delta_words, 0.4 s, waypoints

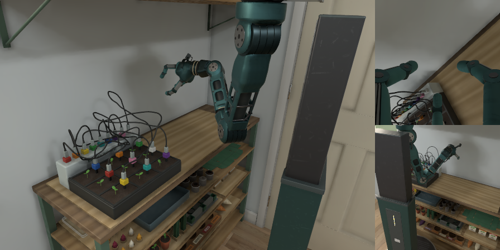R -73 319 1166, -64 64 43, 63 75 -18, 78, tips 0 -48 152, 41 24 152, -41 24 152. Base. Camera 1476, 1 41 91, 100 -3 0

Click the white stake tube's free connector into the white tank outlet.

R right 4 up 1 away 2 tipaway 0 open 1t500500500i500500500m500500500 B500500500
